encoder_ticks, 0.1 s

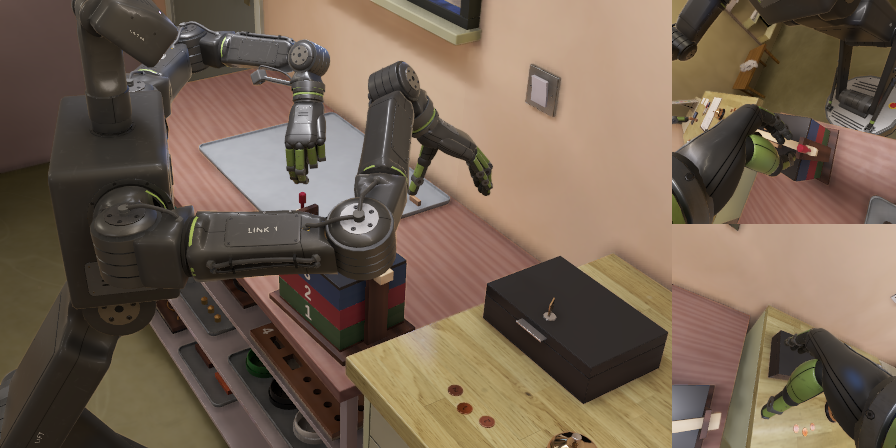R joints 93 18 -71 88 -122 96 -117, 560 -29 366, 0 0 -100, 100 0 0, 96, tips 15 -12 123, 21 106 124, 4 106 125, -13 107 122, -28 104 102. L joints 88 72 -81 115 124 -78 -71, 353 237 266, 10 -2 -100, 35 94 2, 18, tips 15 -30 124, 24 -63 125, 7 -64 125, -10 -40 66, -21 -39 60. Torso joints 455. Base. Camera 123 -1262 1108, 16 83 -54, 98 -19 0
3112,2251,1245,3053,658,3139,719,96,15,-12,123,21,106,124,4,106,125,-13,107,122,-28,104,102,3047,2870,1125,3358,3457,1160,1240,18,15,-30,124,24,-63,125,7,-64,125,-10,-40,66,-21,-39,60,455,0,0,2048

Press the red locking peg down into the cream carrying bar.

3112,2251,1245,3053,658,3139,719,96,15,-12,123,21,106,124,4,106,125,-13,107,122,-28,104,102,3046,2870,1124,3359,3457,1161,1240,19,15,-31,124,24,-65,126,7,-64,125,-10,-40,65,-21,-39,59,455,0,0,2048
